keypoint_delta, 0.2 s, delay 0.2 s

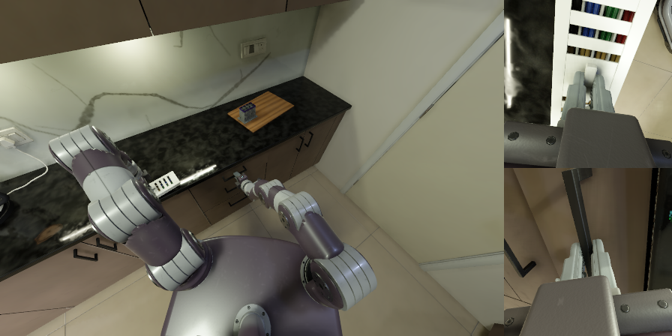R -93 879 573, -49 40 77, -21 -92 33, 13. L -479 699 373, -3 100 3, 64 4 -77, 11. Base. Head 5 54. Camera 947, 0 81 58, 100 0 0

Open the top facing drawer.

R550499422497490503502514494 L502497496493499509507500492 B499500500
